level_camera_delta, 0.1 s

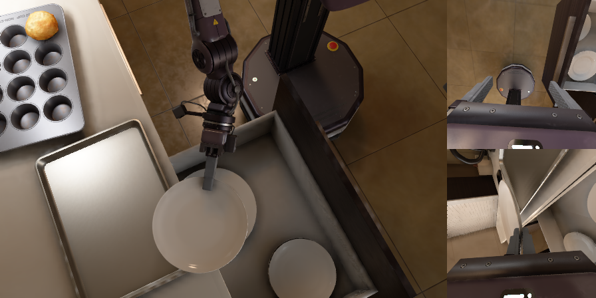R -41 873 227, -16 44 -88, 9 90 43, 4. L 488 729 408, 0 100 0, -90 0 -43, 110. Camera 1321, -1 94 33, 100 1 0

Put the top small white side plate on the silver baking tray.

R445497510500519501496 L500500500500500500500
